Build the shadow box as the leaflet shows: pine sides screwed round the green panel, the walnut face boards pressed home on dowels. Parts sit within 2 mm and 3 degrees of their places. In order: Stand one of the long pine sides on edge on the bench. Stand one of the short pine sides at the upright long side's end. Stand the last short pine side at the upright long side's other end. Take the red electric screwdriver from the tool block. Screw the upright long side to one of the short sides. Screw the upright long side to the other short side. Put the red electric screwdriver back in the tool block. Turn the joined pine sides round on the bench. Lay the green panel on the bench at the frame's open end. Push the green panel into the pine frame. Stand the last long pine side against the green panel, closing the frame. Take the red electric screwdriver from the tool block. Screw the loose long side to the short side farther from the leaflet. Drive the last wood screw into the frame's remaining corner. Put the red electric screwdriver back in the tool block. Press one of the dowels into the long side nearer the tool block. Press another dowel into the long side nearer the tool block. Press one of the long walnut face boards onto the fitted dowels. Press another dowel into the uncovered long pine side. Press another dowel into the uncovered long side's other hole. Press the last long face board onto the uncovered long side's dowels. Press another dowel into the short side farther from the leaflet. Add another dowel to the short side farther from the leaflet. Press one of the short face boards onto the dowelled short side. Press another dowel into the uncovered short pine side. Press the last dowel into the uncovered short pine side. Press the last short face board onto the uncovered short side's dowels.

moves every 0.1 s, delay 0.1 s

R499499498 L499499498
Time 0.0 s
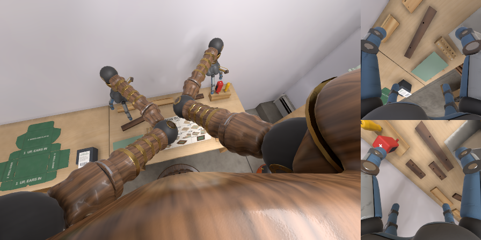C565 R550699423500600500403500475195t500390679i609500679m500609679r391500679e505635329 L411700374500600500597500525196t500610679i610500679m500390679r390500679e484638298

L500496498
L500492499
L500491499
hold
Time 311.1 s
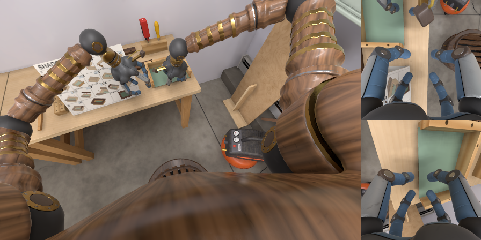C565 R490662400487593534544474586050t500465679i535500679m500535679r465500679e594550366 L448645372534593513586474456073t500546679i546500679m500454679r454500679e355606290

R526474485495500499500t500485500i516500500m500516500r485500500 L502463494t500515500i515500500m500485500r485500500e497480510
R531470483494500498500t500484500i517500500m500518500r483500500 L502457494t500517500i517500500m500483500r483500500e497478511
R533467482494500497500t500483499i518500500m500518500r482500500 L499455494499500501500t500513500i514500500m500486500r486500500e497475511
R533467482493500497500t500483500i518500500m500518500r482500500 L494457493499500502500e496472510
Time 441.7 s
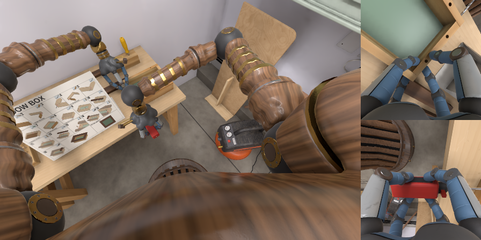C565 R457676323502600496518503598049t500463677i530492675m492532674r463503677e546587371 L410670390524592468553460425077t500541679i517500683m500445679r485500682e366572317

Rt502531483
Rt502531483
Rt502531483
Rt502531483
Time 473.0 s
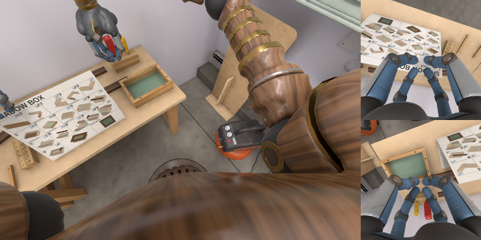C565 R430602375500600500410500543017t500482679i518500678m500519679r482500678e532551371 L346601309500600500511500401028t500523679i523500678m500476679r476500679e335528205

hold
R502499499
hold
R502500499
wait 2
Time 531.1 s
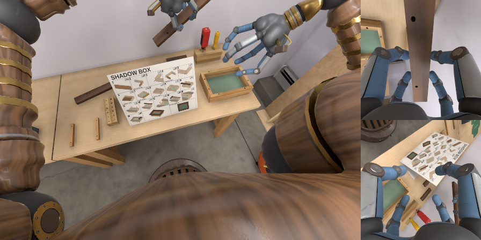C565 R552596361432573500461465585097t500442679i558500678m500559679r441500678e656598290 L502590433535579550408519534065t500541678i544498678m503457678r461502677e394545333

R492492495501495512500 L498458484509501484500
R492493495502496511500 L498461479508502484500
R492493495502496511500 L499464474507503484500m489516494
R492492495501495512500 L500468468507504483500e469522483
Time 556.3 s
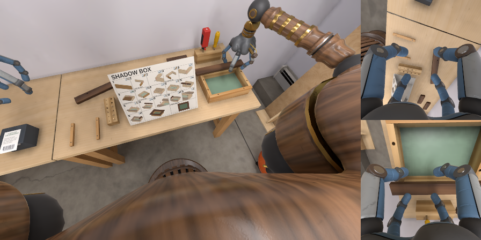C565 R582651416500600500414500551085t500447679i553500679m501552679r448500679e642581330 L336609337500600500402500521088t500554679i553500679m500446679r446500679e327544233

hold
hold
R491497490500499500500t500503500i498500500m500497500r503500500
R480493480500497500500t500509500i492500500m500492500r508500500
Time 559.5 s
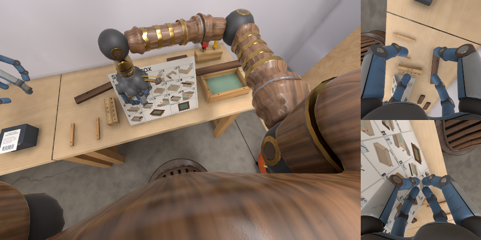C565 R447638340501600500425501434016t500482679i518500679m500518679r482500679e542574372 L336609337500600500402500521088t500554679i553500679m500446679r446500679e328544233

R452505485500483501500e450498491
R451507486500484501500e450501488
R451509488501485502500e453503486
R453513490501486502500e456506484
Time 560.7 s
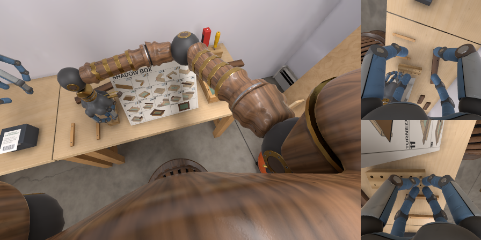C565 R406665334500600500457500410016t500482679i518500679m500518679r482500679e506585360 L337609337500600500402500521088t500554679i553500679m500446679r446500679e328544233

L501499499
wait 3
R502499499
hold
R502499500
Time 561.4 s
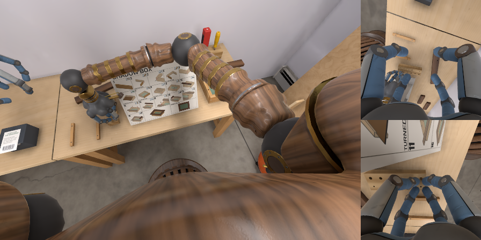C565 R406666334500600500456500410016t500482679i518500679m500518679r482500679e507585360 L336609337500600500402500521088t500554679i553500679m500446679r446500679e328544233

hold
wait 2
R501501499
R502504499
R502506499
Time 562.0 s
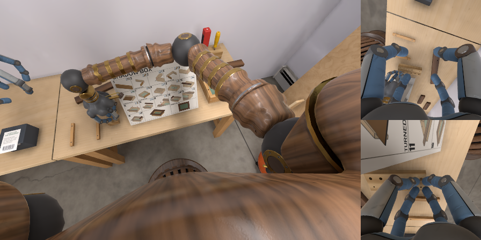C565 R406667334500600500456500410016t500482679i518500679m500518679r482500679e507586360 L336609337500600500402500521088t500554679i553500679m500446679r446500679e328544233

R502507499
R501507499
R501506500
R501505500
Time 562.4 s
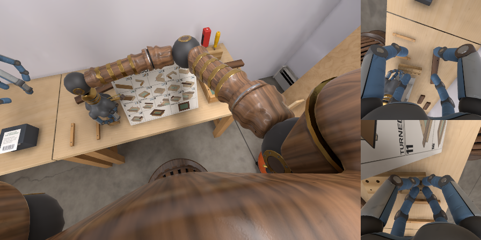C565 R406671334500600500456500410016t500482679i518500679m500518679r482500679e507588359 L336609337500600500402500521088t500554679i553500679m500446679r446500679e328544233

R501505499
R501503499
R501501499
hold
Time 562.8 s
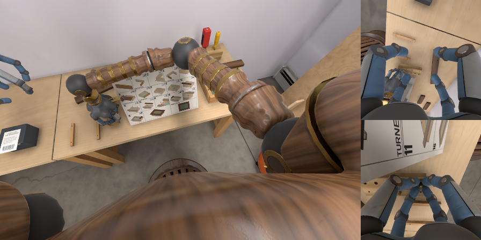C565 R406672334500600500456500410016t500482679i518500679m500518679r482500679e507589359 L336609337500600500402500521088t500554679i553500679m500446679r446500679e328544233

R501500499
hold
Rr500501500
Rt500502500i498500500m500498500r503501500
Rt500505500i495500500m500495500r505501500
Rr505500500
Rt500505500i495500500m500495500r505500500
Rt500505500i500501500m500495500r505500500
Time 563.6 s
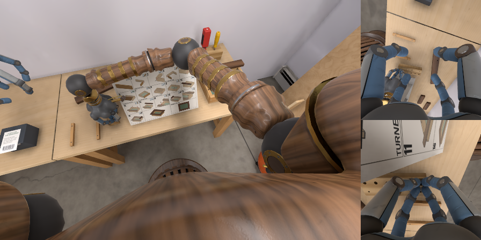C565 R406672334500600500456500410007t500487679i515500679m500514679r486500679e507589359 L336609337500600500402500521088t500554679i553500679m500446679r446500679e328544233

Rt500505500m500495500r506500500
Rt500500499m499499499r504500499
Rt500504497i494500497m499494496r505500496
Rt500507496i489500495m499490494r509500494
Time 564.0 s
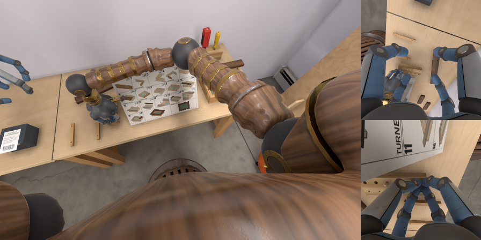C565 R406672334500600500456500410005t500488679i515500679m501512680r490500680e507589359 L336609337500600500402500521088t500554679i553500679m500446679r446500679e328544233

Rt500509495i486500493m499487492r511500493
Rt500509495i488500494
hold
hold
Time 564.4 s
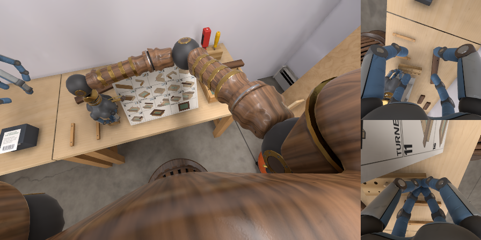C565 R406672334500600500456500410002t500489679i512500678m500511679r490500679e507589359 L336609337500600500402500521088t500554679i553500679m500446679r446500679e328544233

hold
R501498500
R501496500
R501493499
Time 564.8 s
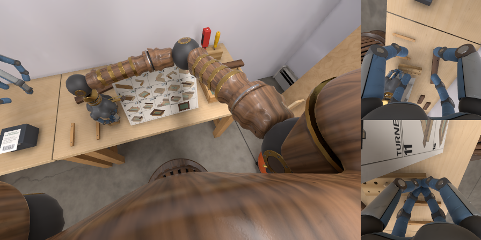C565 R406672334500600500456500410002t500489679i512500678m500511679r490500679e507589359 L336609337500600500402500521088t500554679i553500679m500446679r446500679e328544233

R502490499
R502487499
R501483499e498490501
R503476498500502500500e500486503
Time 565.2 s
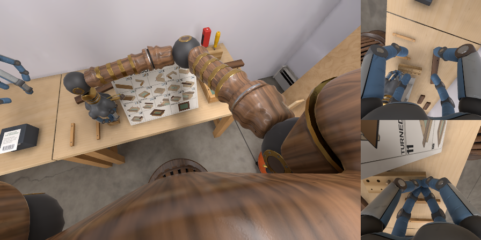C565 R406668334500600500456500410002t500489679i512500678m500511679r490500679e508587360 L336609337500600500402500521088t500554679i553500679m500446679r446500679e328544233

R508470496500504500500e501486504
R518467490500508500500e509488507
R528467485500513500500e517489510
R540474490499514499500e528494513
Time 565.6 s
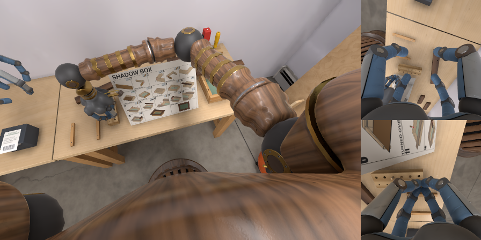C565 R412655331499600501448500415002t500489679i512500678m500511679r490500679e513580364 L337610337500600500402500521088t500554679i553500679m500446679r446500679e328545233

R548481498499512499500e538497515
R552487506499510499500e543500514
R553490510499509499500e545500512
R552493512499507499500e549499511
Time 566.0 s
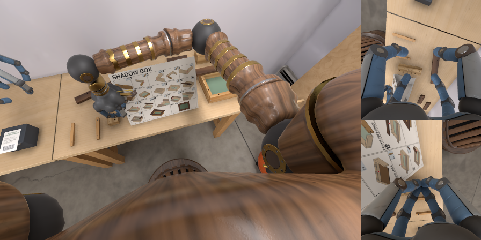C565 R432647331499600500434500425002t500489679i512500678m500511679r490500679e532579370 L336610337500600500402500521088t500554679i553500679m500446679r446500679e328544233

R552495514500506499500
R552495515500506499500
R552495515499506499500
R552496516499506499500e553498500
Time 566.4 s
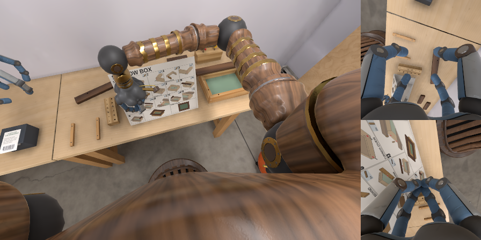C565 R454644338499600501427499432002t500489679i512500678m500511679r490500679e556579373 L336610337500600500402500521088t500554679i553500679m500446679r446500679e328545233

R552496516500506499500e555495498
R552496516500506499500e553497494
R552496516499506499500i489499494m500488494e554500490
R552497516499506499500e554498487
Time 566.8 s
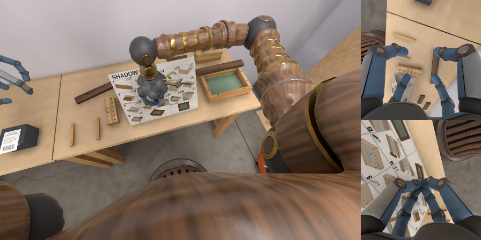C565 R474643344499600500421499438002t500489679i512500678m500511679r490500679e575578371 L336610337500600500402500521088t500554679i553500679m500446679r446500679e328545233

R551497516500506499500
R551498516500506499500
R551498516500506499500
R552499515500506499500e550496475
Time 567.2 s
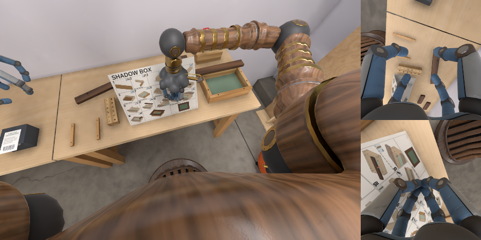C565 R496642351499600500416499446002t500489679i512500678m500511679r490500679e600578363 L336610337500600500402500521088t500554679i553500679m500446679r446500679e328545233

R552500516500507499500e550495472
R551500516500507500500e546496469
R551500516500507500500
R551501516500507499500
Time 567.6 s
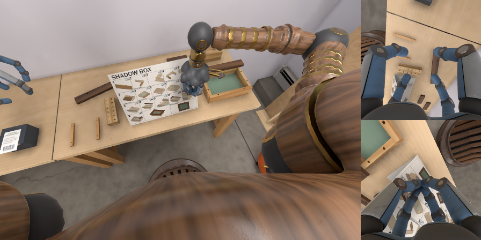C565 R518642358499600500411499455002t500489679i512500678m500511679r490500679e623577350 L336610337500600500402500521088t500554679i553500679m500446679r446500679e327545233

R551502516500508499500
R551502516500508499500
R550503516501507499500e531497465
R546509514501506499500e524499469
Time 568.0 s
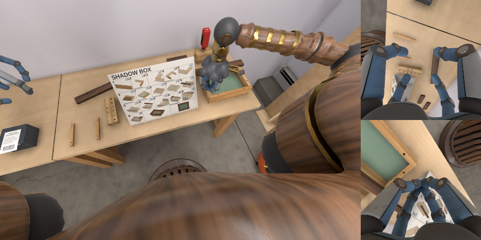C565 R541642366499600499406499465002t500489679i512500678m500511679r490500679e640577333 L336610337500600500402500521088t500554679i553500679m500446679r446500679e327545233

R539516512500506500500e517504474
R523521508e509510484
R510521503
R502512500501500499500
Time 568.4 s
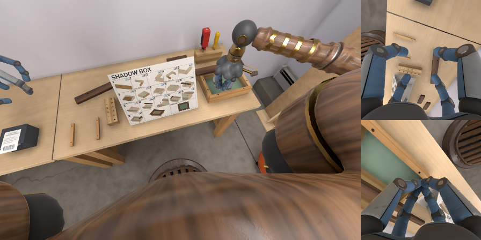C565 R557650371499600499404499473002t500489679i512500678m500511679r490500679e649580320 L335609337500600500402500521088t500554679i553500679m500446679r446500679e327545233

hold
Rt499508495m500487492r510501494
R500500498
hold
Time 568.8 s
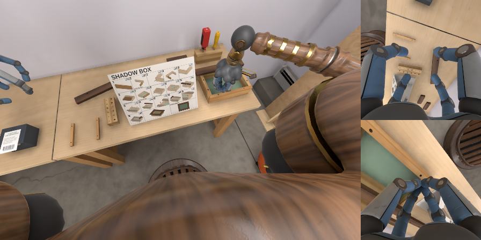C565 R557652371500600500404500473002t500489679i512500678m500511679r490500679e649580320 L336610337500600500402500521088t500554679i553500679m500446679r446500679e327545233

R500505500
R500511501
R500513500
R501512499
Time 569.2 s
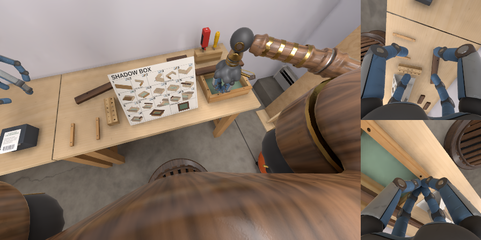C565 R557655371500600500404500473002t500489679i512500678m500511679r490500678e648582320 L335609337500600500402500521088t500554679i553500679m500446679r446500679e327545233

R501510499
R501507499
R500504499
R500503499
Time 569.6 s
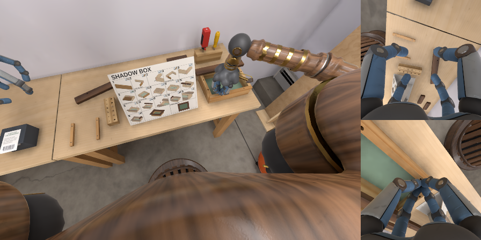C565 R557660371500600500404500473002t500489679i512500678m500511679r490500678e648585320 L335609337500600500402500521088t500554679i553500679m500446679r446500679e327545233

R501503499t499509495i488499493m500488493r509500495
R501503500
R501502499
R500502499
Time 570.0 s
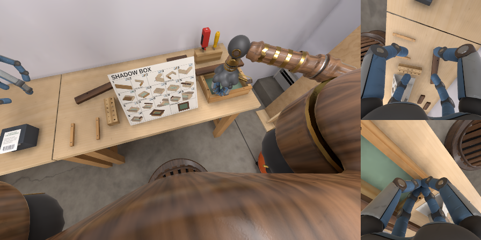C565 R557661372500600500404500473002t500489679i512500678m500511679r490500679e648586320 L335609337500600500402500521088t500554679i553500679m500446679r446500679e327545233

R500502499
R500502499
hold
hold
Rt499507496i492500495m500491495r507500496
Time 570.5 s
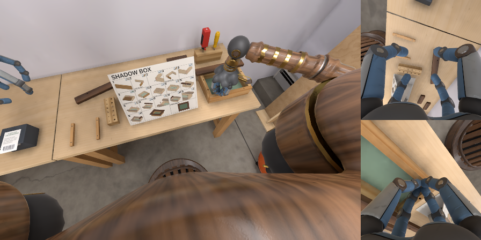C565 R557661372500600500404500473004t500488679i513500679m500512679r489499679e648586320 L335610337500600500402500521088t500554679i553500679m500446679r446500679e327545233

R500500498t500502499i497500499m500497499r502500499
Rt500499500i501500500m500501500r499500500
Rt500499500i501500500m500501500r499500500
R501498499t500499500i502500500m500502500r498500500
R501497499
R500497499t500500499
R500497499i499500500r499500500
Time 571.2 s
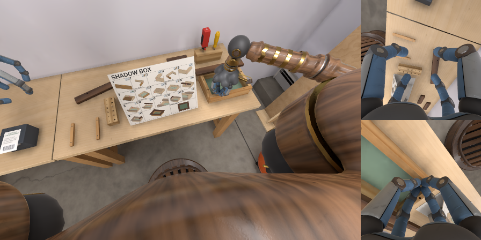C565 R557661371500600500404500473007t500486679i515500679m500513679r487499679e648585320 L335609337500600500402500521088t500554679i553500679m500446679r446500679e327545233

hold
Rm500501500
hold
Rt500499500
Ri501500500
Rr499501500
hold
R500500499
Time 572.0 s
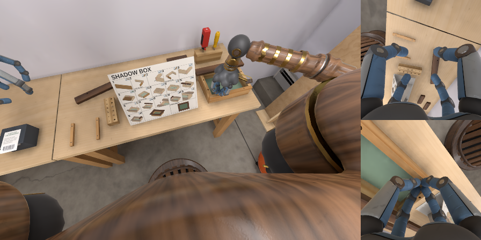C565 R557660371500600500404500473009t500485679i515500679m500514679r486500679e648585320 L335609337500600500402500521088t500554679i553500679m500446679r446500679e327545233

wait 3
Rt500505500i495500500m500495500r505500500
hold
Rt500503500i495500500m500494499r506500499
Rt500499500m500493499r507500499
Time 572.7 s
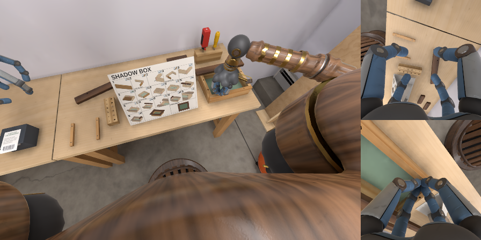C565 R557660371500600500404500473004t500488680i512500680m500512680r488500680e648585320 L335609337500600500402500521088t500554679i553500679m500446679r446500679e327545233

Rt500514492i481500488m500480487r520500487
Rt500526482i464500472m500465472r536500472
Rt500530477i460500465m500461465r540500464
Rt500527480i462501467r538501466
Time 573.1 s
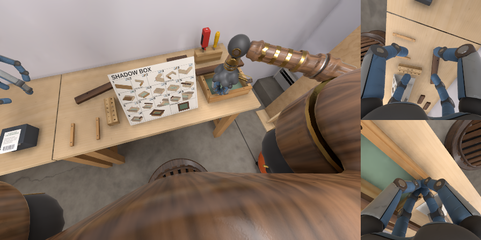C565 R557660371500600500404500473000t500492677i509499678m501506677r492500678e648585320 L336610337500600500402500521088t500554679i553500679m500446679r446500679e327545233

R501502499t500523484i466501473m499468473r534501472
R501503499t500520487i470501478m499472478r530500477
R500505499t500516490i475501483m499476483r525500482
R500508499t500513492i480501487m499481487r520500486
R500510499t500509495i486501492m499487492r515499491
R500512499t500504498i492501495m499493496r509500495
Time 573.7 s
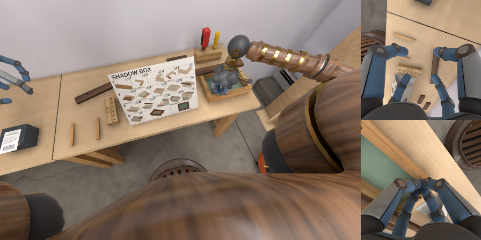C565 R557661372500600500404500473000t500492677i509499678m501507677r491500678e648586320 L335610338500600500402500521088t500554679i553500679m500446679r446500679e327545233

R500513499t500503498i494501496m499495497r507499496
R500515499
R500516499t500503499r507500496
R500517499i494501497
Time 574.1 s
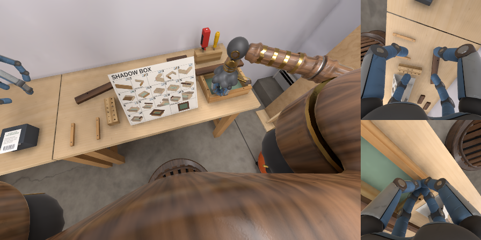C565 R557663372500600501404500473000t500491677i509499677m501506677r492500678e647587320 L335610338500600500402500521088t500554679i553500679m500446679r446500679e327545234

R500518499
R501516499
R501516499t500508496i491500496m500492496r508499496
hold
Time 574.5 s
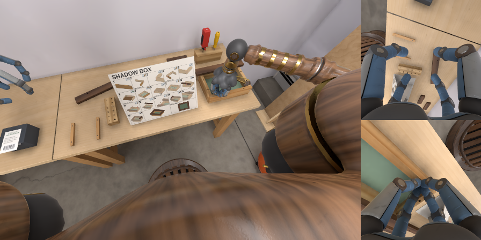C565 R557665373500600501404500473001t500488679i511501678m500508677r492501678e647588321 L336610338500600500402500521088t500554679i553500679m500446679r446500679e327545234

R501517499
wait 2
R501512498t500504498i495499498m500496498r504499498
R501507498t500500501i499500500m500499500r501500500
R501504498t500499500i501500500m500501500r499500500
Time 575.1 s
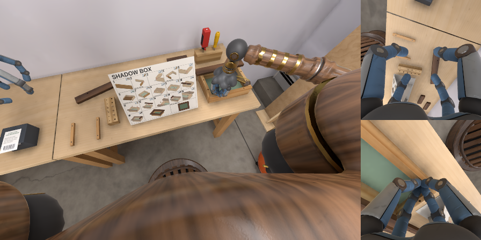C565 R557664372500600501404500473001t500488680i511501679m500508678r491502678e647588321 L336610338500600500402500521088t500554679i553500679m500446679r446500679e327545234

R501500498t500498500i502500500m500502500r498500500
R501495498t500498499i502500499m500502499r498500499e500494502
R501489499t500498500i503500500m500503500r497500500
R500482499t500496499i505499500m500506500r494499500
